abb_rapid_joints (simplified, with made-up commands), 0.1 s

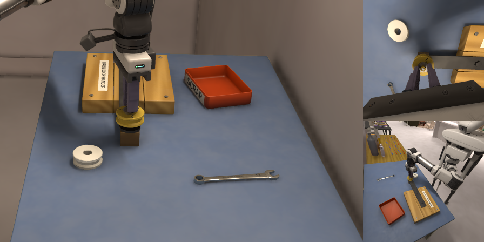R joints -33 103 75 117 72 97 -81, 607 -190 93, 0 -1 -100, 10 100 -1, 20. Torso joints 543. Base. Camera 190 -1199 679, 41 77 -50, 90 -44 7
MoveAbsJ [-33.4,102.6,75.1,117.0,71.9,96.8,-80.7], v10, fine, tool0;
g_MoveTo 19.8;
Set_torso [542.6];
Set_base [0.0,0.0,0.0];

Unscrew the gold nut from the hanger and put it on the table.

MoveAbsJ [-32.9,101.4,74.7,116.9,72.6,97.8,-51.1], v50, fine, tool0;
Set_torso [544.4];
Set_base [-0.1,0.0,0.0];
